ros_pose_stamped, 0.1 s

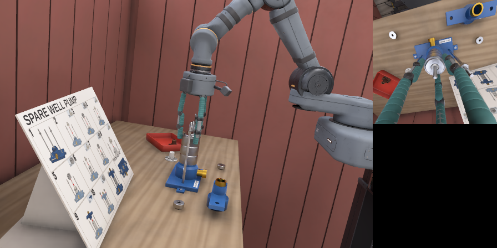R 551 54 147, 0 0 -100, -50 87 0, 57. Base. Camera 461 1018 410, 11 -97 -23, -98 -14 13
pose: {position: {x: 0.5506, y: 0.0542, z: 0.1470}, orientation: {x: 0.256, y: -0.967, z: -0.001, w: 0.001}}
gripper: {position: 0.0565}
base: {forward: 0.0000, left: 0.0000, turn_left: 0.000}

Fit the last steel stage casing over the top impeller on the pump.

pose: {position: {x: 0.5508, y: 0.0541, z: 0.1463}, orientation: {x: 0.257, y: -0.966, z: 0.000, w: 0.001}}
gripper: {position: 0.0717}
